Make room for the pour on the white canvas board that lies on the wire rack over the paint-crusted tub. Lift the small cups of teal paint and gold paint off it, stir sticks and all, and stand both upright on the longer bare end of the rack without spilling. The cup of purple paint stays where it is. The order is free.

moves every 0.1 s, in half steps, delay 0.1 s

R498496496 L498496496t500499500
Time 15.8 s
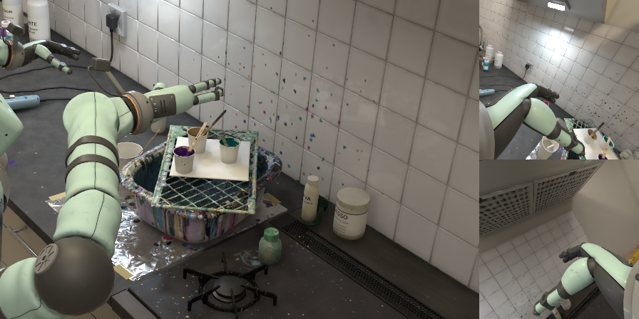C530 R490634539518519597598485484081t513490603i518589604m503590605e465645429 L422672642593537501503497400080t513510603i518411604m503411605e340716627

L506502499501500503500t500494501i500506501m500506500
L519508503500500507500t500489501i500511501m500512500
L537516505501502513500t500491502i500503501m500502500
L554526508501502517500t500480501i500509502m500505500
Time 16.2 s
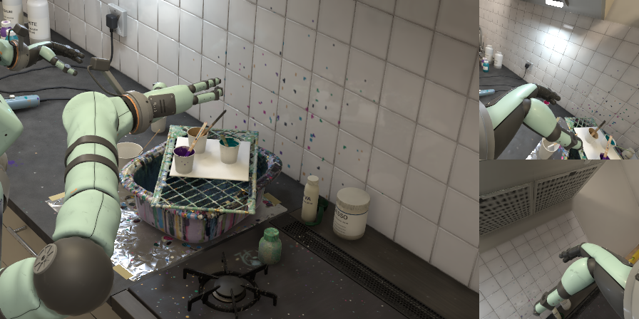C530 R490634539518519597598485484081t513490603i518589604m503590605e464645429 L425674642591541501503497400071t513503605i518419606m503418605e341715628

R499498497 L568534512502500523500t500498500i500503500m500504500e532462532
L576538515502500527500t500493500i500506500m500505500
L580540516501502529500t501483498i500512499m500509499
L580542516502502527500t500505499i500498499m500501500
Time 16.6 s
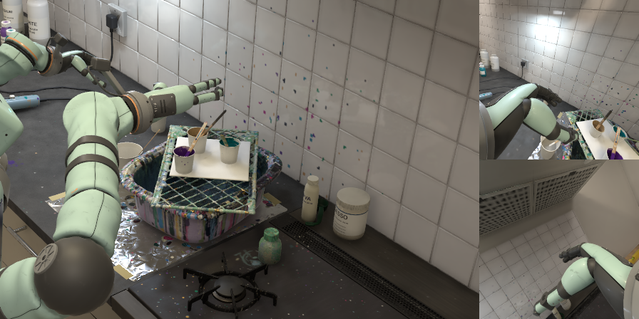C530 R490634539518519597598486484081t513490603i518589604m503590605e464645429 L441683646582557500502498400057t513493605i518424606m503422605e347706635

L580542516502502527500i500496499
L580540513502502527500
L581542514502502527500
L582542517502500527500
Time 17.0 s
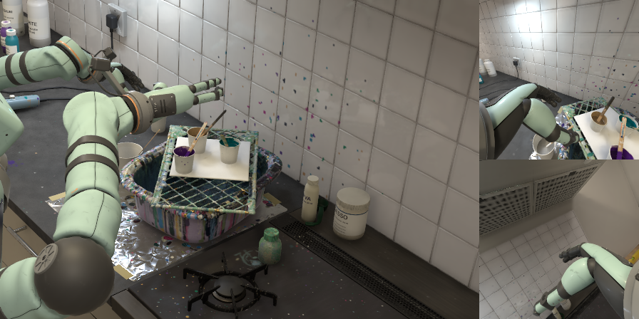C530 R490634539518519597598486484081t513490603i518589604m503590605e464645429 L458694650569573499500499400062t513498605i518423605m503423605e359692641

L580540516502500527500
L579540514502502527500
L572536513502502523500
L560528510503502518500
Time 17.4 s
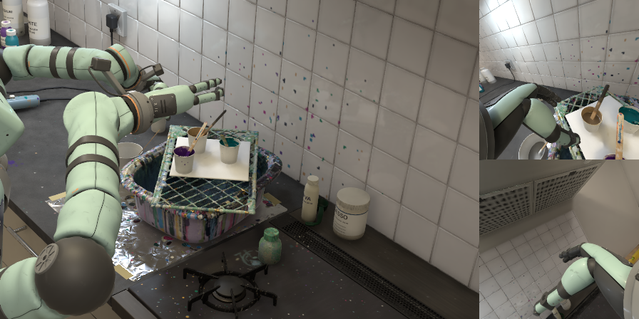C530 R490634539518519597598486484081t513490603i518589604m503590605e464645429 L476704654552586499499500400064t513499604i518422605m503423605e377679644

L545520507502502515500
L532514506501500510500
L518506502500500504500
hold
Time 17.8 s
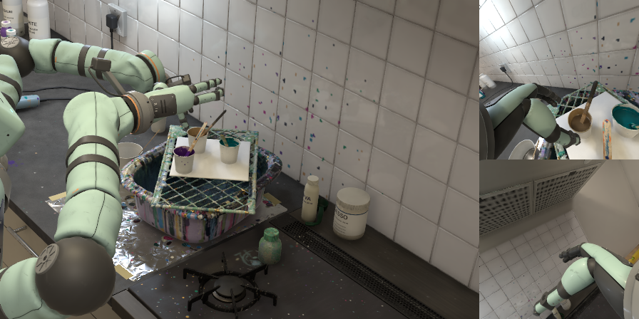C530 R490634539518519597598486484081t513490603i518589604m503590605e464645429 L484709656543590500498500400064t513499604i518422605m503423605e390671642

hold
L497496498
hold
hold
L498494496
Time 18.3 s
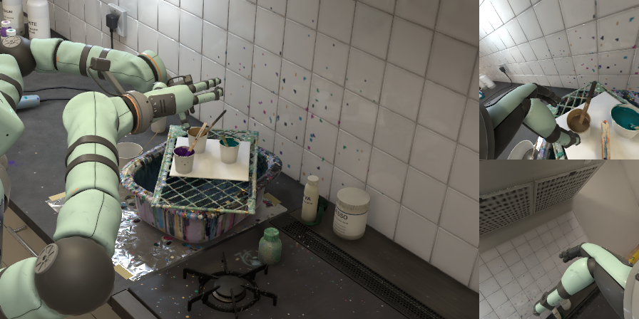C530 R490634539518519597598486484081t513490603i518589604m503590605e464645429 L485710656543591499498500400064t513499604i518422605m503423605e392671642

L496492495
hold
hold
hold
L504508498
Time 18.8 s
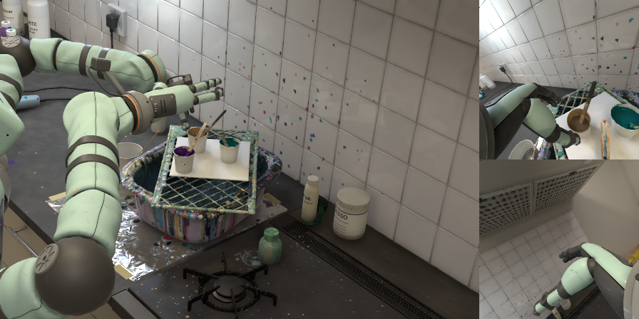C530 R490634539518519597598486484081t513490603i518589604m503590605e464645429 L485709655543590499498500400064t513499604i518422605m503423605e391671642

L511520498
L514528497
L514532497
L513530499
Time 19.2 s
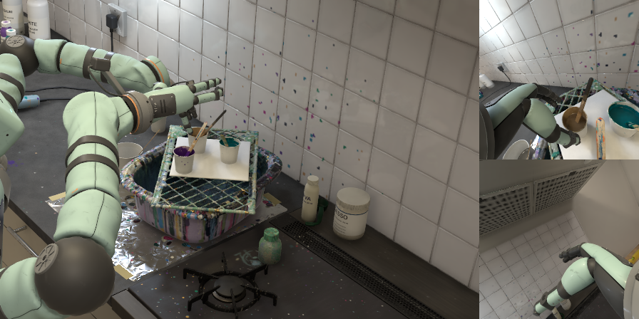C530 R490634539518519597598486484081t513490603i518589604m503590605e464645429 L487713656542591499498500400064t513499604i518422605m503423605e394670641

L511524498502500501500
L508518498e520486491
L507512497e516488494
hold
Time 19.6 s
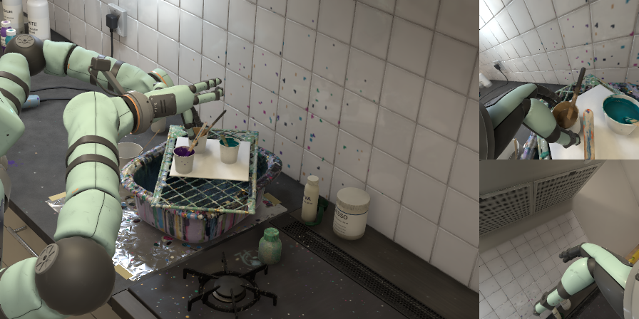C530 R490634539518519597598486484081t513490603i518589604m503590605e464645429 L490720656542591500498501400064t513499604i518422605m503423605e398668640

hold
hold
hold
Lt500497500i500503500m500503500
Lt500494500i500505500m500505500
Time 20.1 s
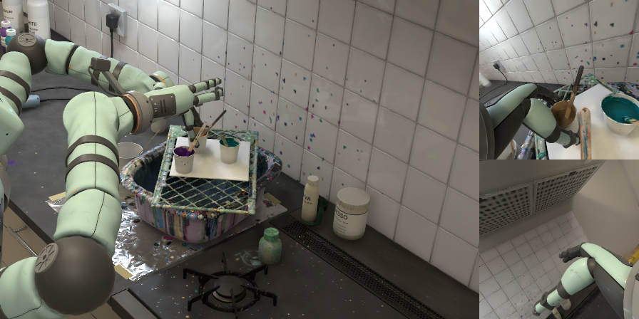C530 R490634539518519597598486484081t513490603i518589604m503590605e464644429 L491721656542591500498501400064t513499604i518423605m503423605e398668640

Li500505500m500505500
Lt500495500i500505500m500505500
Lt500495500i500505500m500505500
Lt500495500i500505500m500505500
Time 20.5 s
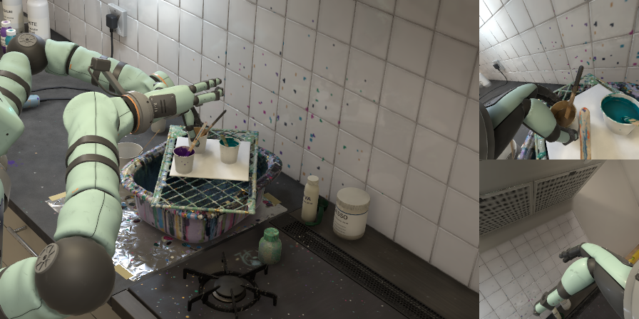C530 R490634539518519597598486484081t513490603i518589604m503590605e464644429 L491721656542591500498501400051t513493604i518429605m504429605e398668640

Lt500495500i500505500m500505500
Lt500495500i500505500m500505500
Lt500501500i500501500m500505500
Lt500498500i500501500m500501500
Lt500493499i500503499
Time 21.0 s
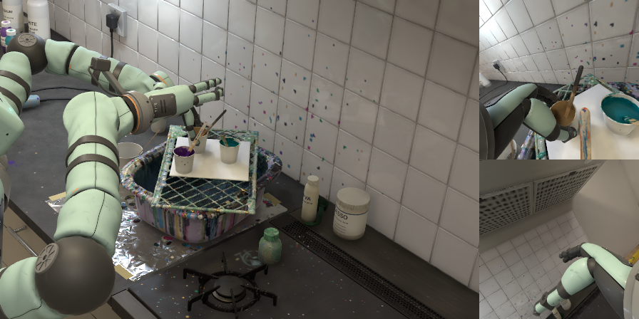C530 R490634539518519597598486484081t513490603i518589604m503590605e464644429 L491721656542591500498501400043t513490605i518433605m504434606e398668640

hold
Lt500492499i500504499m500502499
L497490498t500494500i500505500m500503499
L497480498
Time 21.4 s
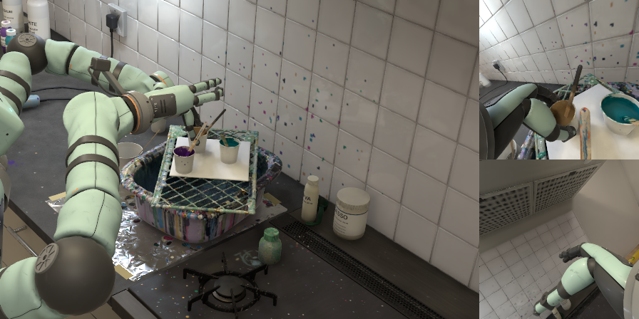C530 R490634539518519597598486484081t513490603i518589604m503590605e464644429 L491721656542591500498501400042t513488604i518433605m504434606e398668640

L494470501
L491466504
L487470506
L487478506
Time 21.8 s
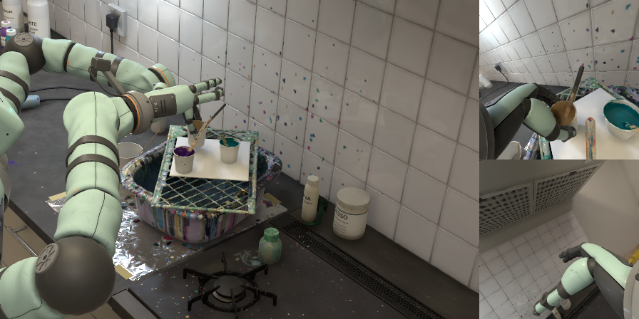C530 R490634539518519597598486484081t513490603i518589604m503590605e464644429 L490716656542591500498500400042t513489605i518434605m503435605e397668640

L492488502
L496492500
hold
hold
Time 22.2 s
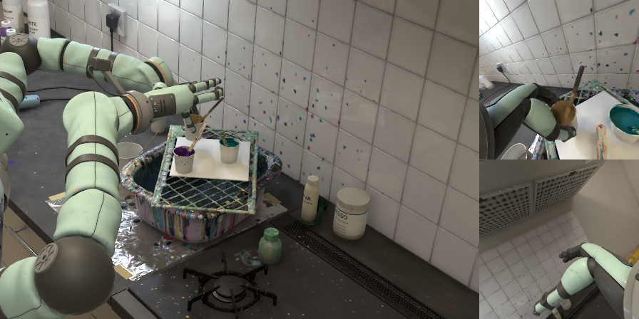C530 R490634539518519597598486484081t513490603i518589604m503590605e464644429 L488714658542591500498501400042t513489605i518434605m503435605e395669641

L491486487
L482474477
L475464465500502500500
L471460453498504499500
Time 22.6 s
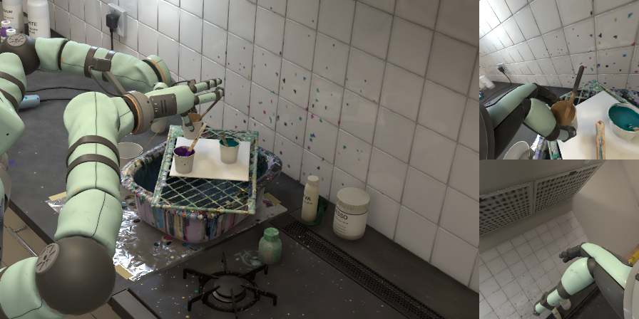C530 R490634539518519597598486484081t513490603i518589604m503590605e464644429 L487711655542591500498501400041t512489605i518434605m503435605e393669641

L472458440500506500500
L478462427499506502500
L491472418499506502500
L502482416500508500500t501493500
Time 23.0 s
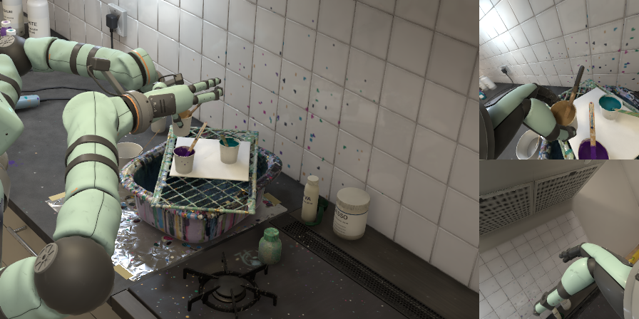C530 R490634539518519597598485484081t513490603i518589604m503590605e464644429 L481703643542591498495500400041t512489605i518434605m503435605e390670642

L516494415500508500500
L527504420499508502500
L539514428499508502500
L547520437498508499500e563470469
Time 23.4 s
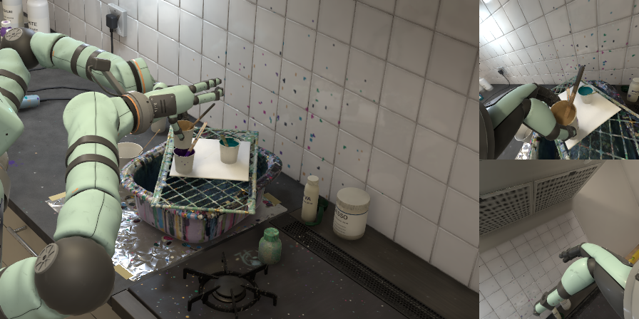C530 R490634539518519597598486484081t513490603i518589604m503590605e464644429 L485702625542591496489500401041t513488605i518434605m503435605e397663638

L554526452498506499500e564480470
L558530466498506499500
L554532478501506498500
L548532488501504498500
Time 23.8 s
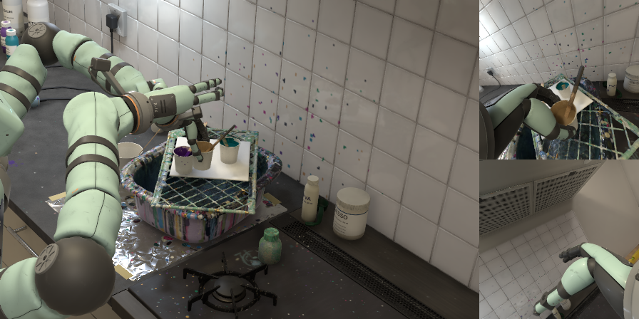C530 R490634539518519597598486484081t513490603i518589604m503590605e464644429 L495708615541591493485500401041t513488605i518434605m503435605e411658631

L541532495498504499500
L532530499
L521528501
L512524500
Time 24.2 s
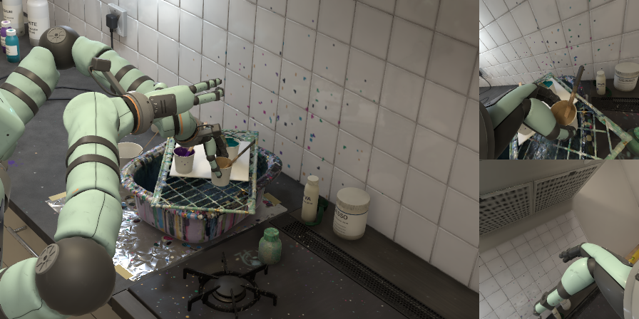C530 R490634539518519597598486484081t513490603i518589604m503590605e464644429 L506717613541591492482499402041t513488605i518434605m503435605e420658627

L504518500
L500512500
hold
hold
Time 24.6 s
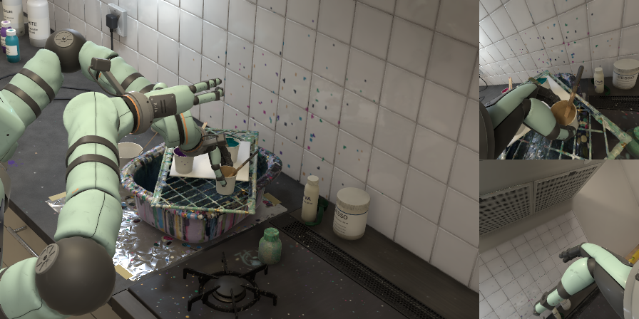C530 R490634539518519597598486484081t513490603i518589604m503590605e464644429 L508722613541591492482499402041t513488605i518434605m503435605e422659626

hold
Lt501497500i500502500m500501500
Lt500499500i500501500m500501500
Lt500501500i500499500m500499500
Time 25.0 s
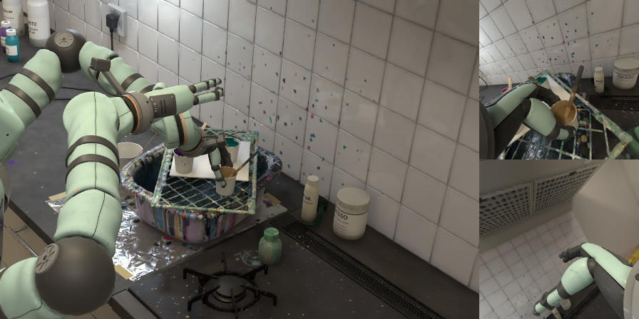C530 R490634539518519597598486484081t513490603i518589604m503590605e464644429 L508722613541591492482499402042t513489605i518434605m503434605e422659626

Lt500502500i500498500m500498500
Lt500502500i500497500m500497500
Lt500503500i500497500m500497500
Lt500508500i500492500m500491500
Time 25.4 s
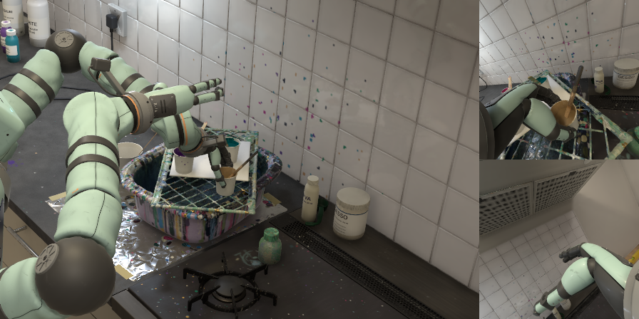C530 R490634539518519597598486484081t513490603i518589604m503590605e464644429 L508722613542591492482499402046t513491605i518432605m503433605e422659626

Li500492500m500491500
hold
Lt500503499
L491490499
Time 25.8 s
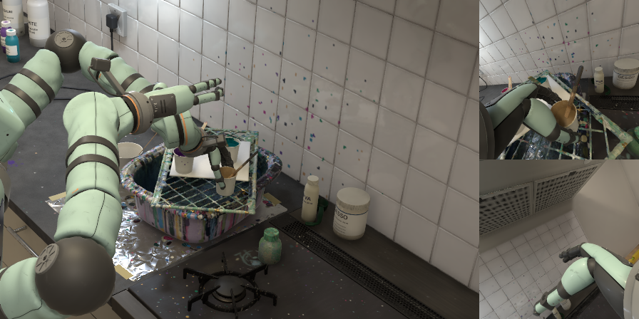C530 R490634539518519597598486484081t513490603i518589604m503590605e464644429 L508722613542591492482499402061t513498605i518424605m503424605e422659626

L479478499
L468468498502502501500e473500516
L462460497505508503500
L460454496507516507500
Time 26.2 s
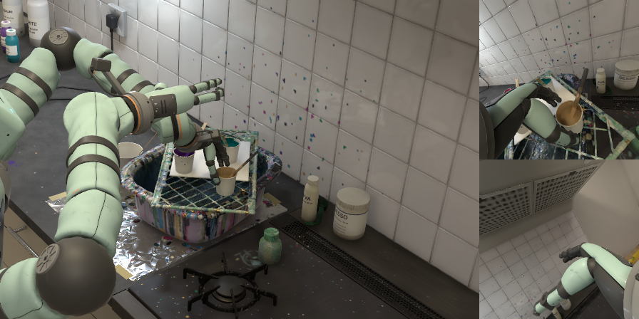C530 R490634539518519597598486484081t513490603i518589604m503590605e464644429 L506719613542591492481499402063t513499604i518423605m503423605e419659628

L464450494510522511500
L472450499513528513500
L481450507515530514500
L489454514516530515500
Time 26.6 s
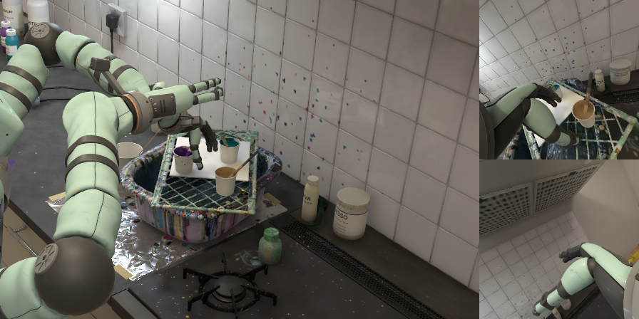C530 R490634539518519597598485484081t513490603i518589604m503590605e464645429 L497708613533594493465505406064t513499604i518423605m503423605e410658632

L495458518516530515500
L499464523515530514500
L503470528515530514500
L507476530515530514500
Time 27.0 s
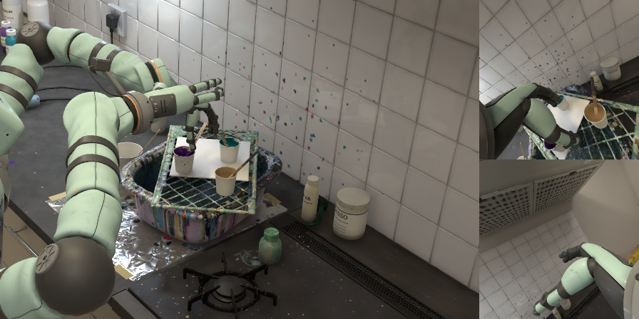C530 R490634539518519597598486484081t513490603i518589604m503590605e464645429 L496700618521598497444510418064t513499604i518423605m503423605e406659634

L513484532515530514500
L516494531515532514500
L518502531515532514500e511510502
L521506530515530514500e516510501
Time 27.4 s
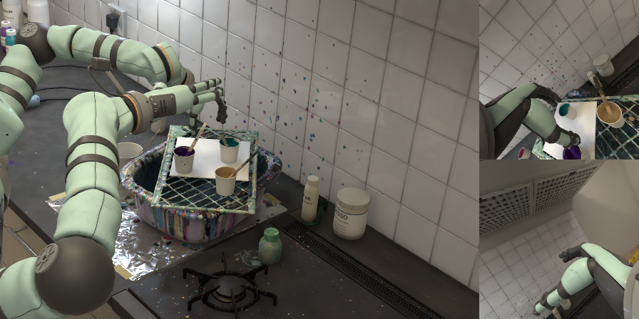C530 R490634539518519597598486484081t513490603i518589604m503590605e464645429 L498697625510599504425511434064t513499604i518423605m503423605e405660634

L522510528515530514500
L521516527516530512500
L522520528517530514500e521496490
L525524528516530512500
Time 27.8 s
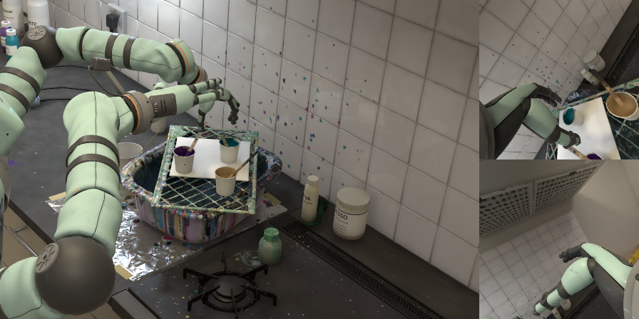C530 R490634539518519597598486484081t513490603i518589604m503590605e464644429 L503700633502599514411508454064t513499604i518423605m503423605e409661634

L529526528515530514500
L526526526513526513500e531498484
L520522520510520506500
L513514513505512503500
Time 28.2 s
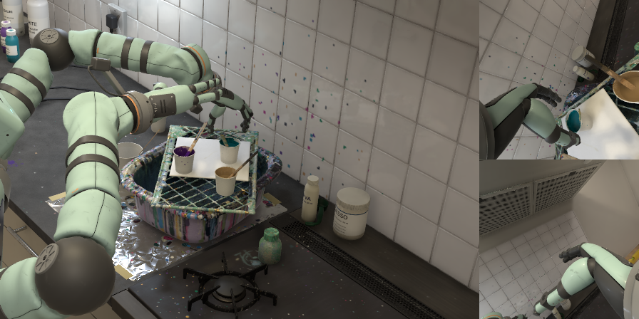C530 R490634539518519597598486484081t513490603i518589604m503590605e464645429 L509707640495597524403501475064t513499604i518423605m503423605e415661631

hold
hold
hold
hold
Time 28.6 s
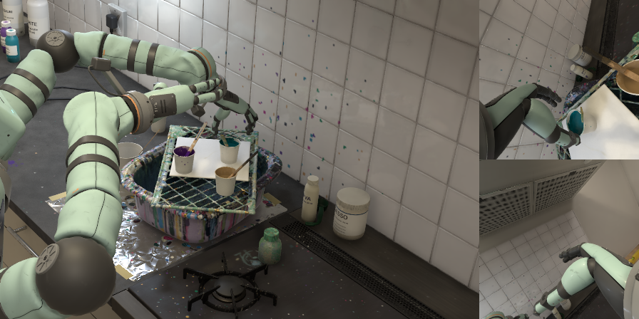C530 R490634539518519597598486484081t513490603i518589604m503590605e464645429 L511709642495596527402500480064t513499604i518423605m503423605e416661631

hold
L497514501
L497532505502500501500
L496540510e507502497
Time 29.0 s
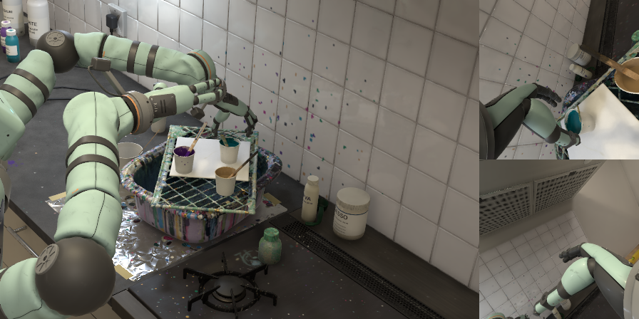C530 R490634539518519597598486484081t513490603i518589604m503590605e464645429 L511710642495596527402500480064t513499604i518423605m503423605e417662631

L496540510e507502497
L496530507
L495522504
L496510502
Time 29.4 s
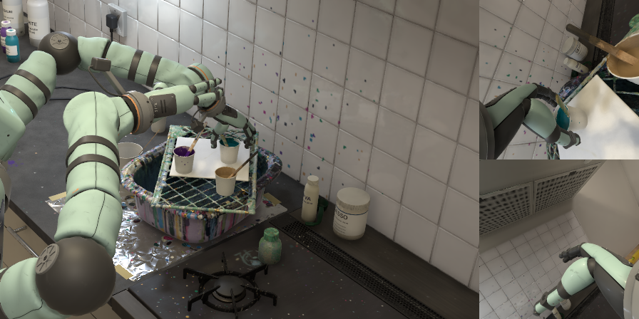C530 R490634539518519597598486484081t513490603i518589604m503590605e464645429 L511720644494596527402500480064t513499604i518423605m503423605e417662631

hold
L498496496
hold
Lt500496500i500503500m500503500
Lt500493500i500505500m500505500
Lm500505500
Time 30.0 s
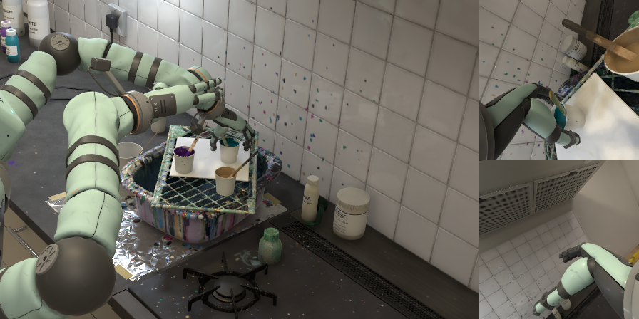C530 R490634539518519597598486484081t513490603i518589604m503590605e464645429 L510721645494596527402500480061t513498604i518424605m503424605e417663631

Lt500494500i500505500m500505500
Lt500494500i500505500m500505500
Li500505500m500505500
Lt500495500i500505500m500505500
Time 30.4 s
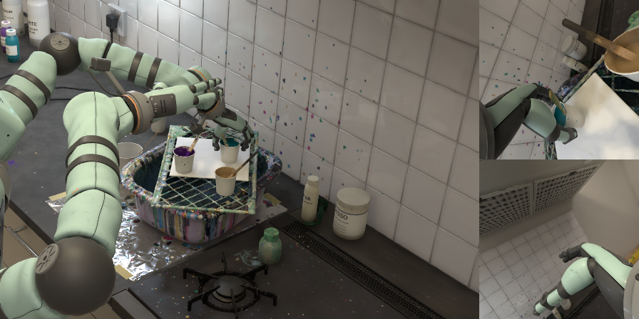C530 R490634539518519597598486484081t513490603i518589604m503590605e464645429 L510721645494596527402500480047t513490604i518431605m503430605e417663631

Lt500496500i500505500m500505500
Lt500499500i500501500m500501500
Lt500495500i500502500
L497494498t500493500i500502500
L498488496i500504499m500502499
L497480493m500503499
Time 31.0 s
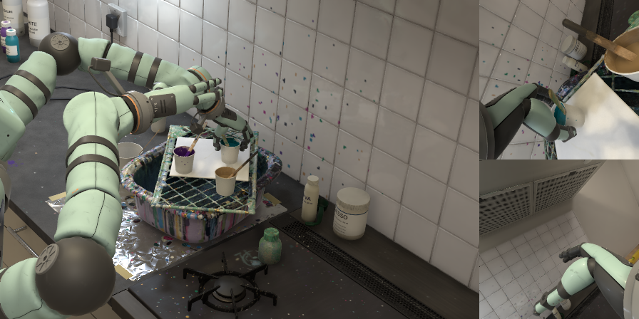C530 R490634539518519597598486484081t513490603i518589604m503590605e464645429 L510721645494596527402500480043t513488605i518433606m503433605e417663631

L496474483t500494499i500505499m500504499
L493472474m500503500
L492476471
L493484474
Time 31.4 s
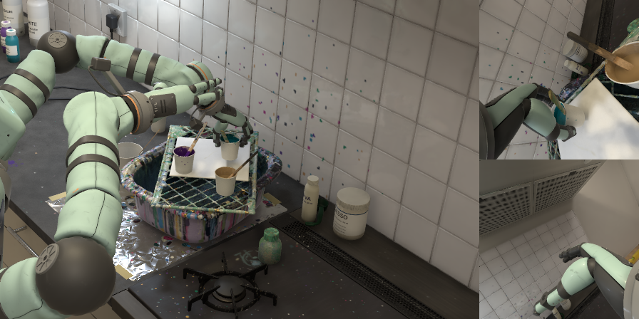C530 R490634539518519597598486484081t513490603i518589604m503590605e464645429 L510717642494596527402500480041t513488604i518434605m503434605e416661631

hold
hold
L499496497
hold
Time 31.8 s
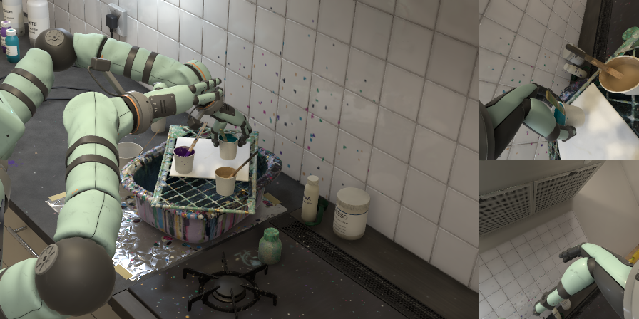C530 R490634539518519597598486484081t513490603i518589604m503590605e464645429 L509715639494596527402500480041t513488604i518434605m503434605e416660631

hold
hold
L488490485501502498500
L477482473501506498500
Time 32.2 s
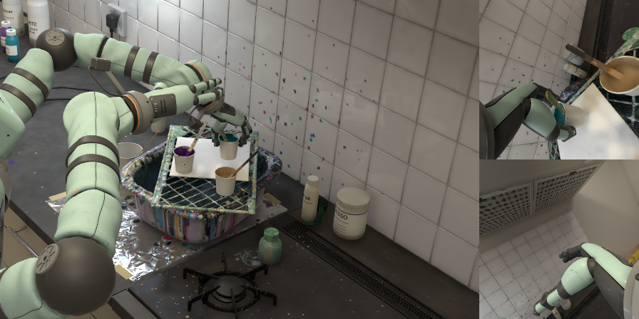C530 R490634539518519597598486484081t513490603i518589604m503590605e464645429 L509715639494596527402500481041t513488604i518434605m503434605e416660631

L466472460500510500500
L459468445500514500500
L453468437500520500500
L449472432499524502500
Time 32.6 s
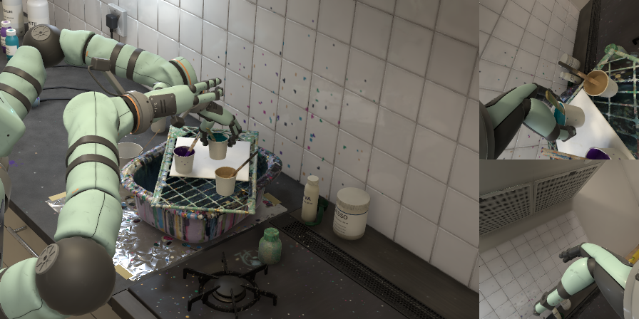C530 R490634539518519597598486484081t513490603i518589604m503590605e464645429 L502710629498596528401501489041t513488604i518434605m503434605e409660633

L445490434499524502500
L442508442499522502500
L445522453499520502500
L450530463500516500500
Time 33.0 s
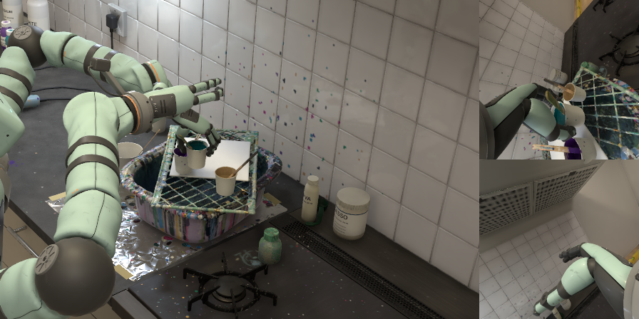C530 R490634539518519597598486484081t513490603i518589604m503590605e464645429 L492709617502596528400501505041t513488604i518434605m503434605e400662637

L458534473500512500500
L468534480499510502500
L478532486
L487528491
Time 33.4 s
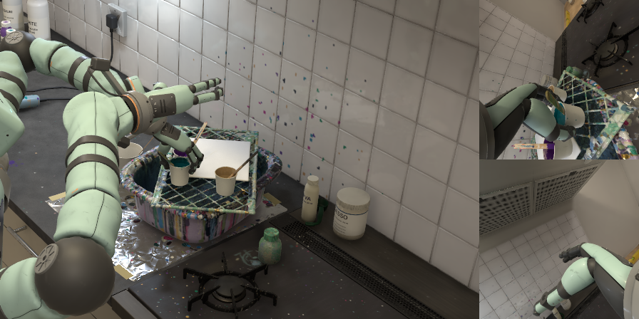C530 R490634539518519597598486484081t513490603i518589604m503590605e464645429 L483717611505596528401501515041t513488604i518434605m503434605e395667640

L494520494
L496514495
hold
hold
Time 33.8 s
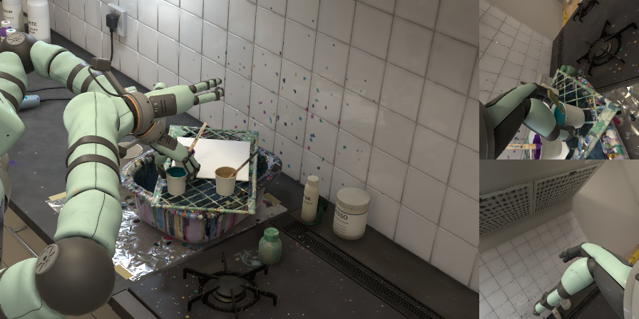C530 R490634539518519597598486484081t513490603i518589604m503590605e464645429 L482722610505596528401500516041t513488604i518434605m503434605e394668641

hold
L498498499
hold
Lt500499501i499500501m500499500
Lt500507501i500492501m500491500
Lt500513500i500487500m500487500
Lt500513500i500487500m500488500
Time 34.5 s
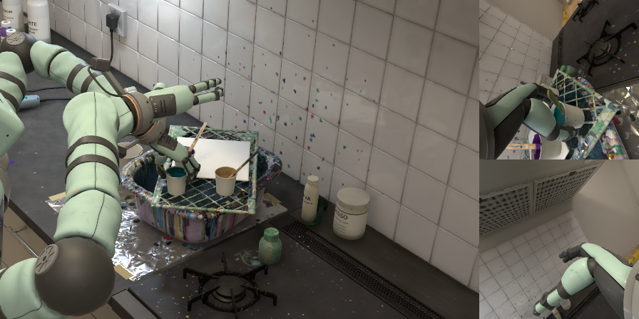C530 R490634539518519597598486484081t513490603i518589604m503590605e464645429 L482722610505596528401500515045t512489605i518432606m503431605e394668641

Li500492499
hold
hold
L498494496
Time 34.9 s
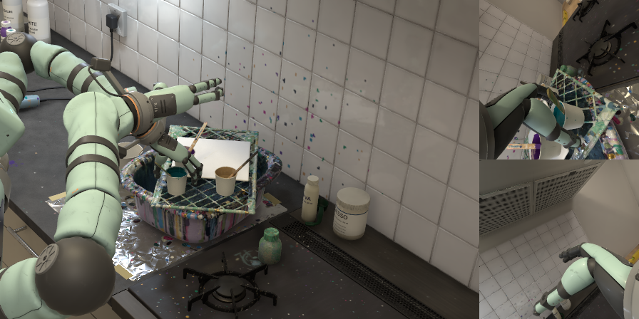C530 R490634539518519597598486484081t513490603i518589604m503590605e464645429 L482722610505596528401500515070t512502605i518419605m503420605e394668641

L497480493
L496464488
L489444481
L483426475
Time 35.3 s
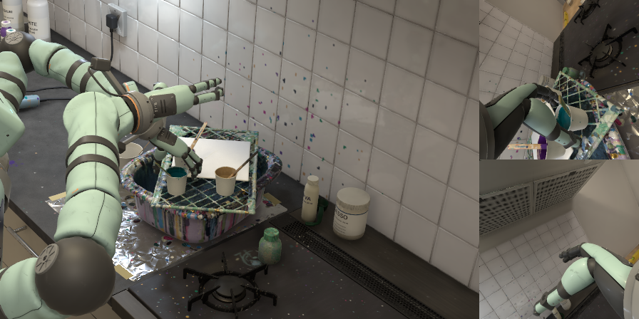C530 R490634539518519597598486484081t513490603i518589604m503590605e464645429 L481718609505596528401500515070t512502605i518419605m503420605e394668640

L474418469
L465418466
L459430467
L461444473
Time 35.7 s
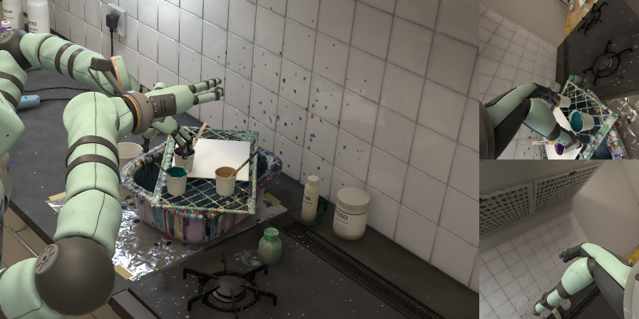C530 R490634539518519597598486484081t513490603i518589604m503590605e464645429 L475701603505596528401501515070t512502605i518419605m503419605e392666640

L468460480
L476474485
L487486491
hold
